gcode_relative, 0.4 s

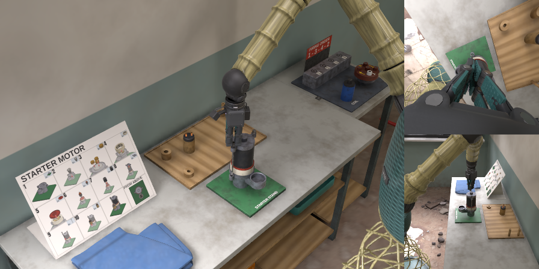R 659 -191 250, 0 0 -100, 14 -99 0, 3. Camera 689 1177 1358, 4 -78 -62, -100 -5 0

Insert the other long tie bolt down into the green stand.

G91 G1 X0.3 Y-0.3 Z-7.5 A0.0 B0.0 C0.0 S0.0
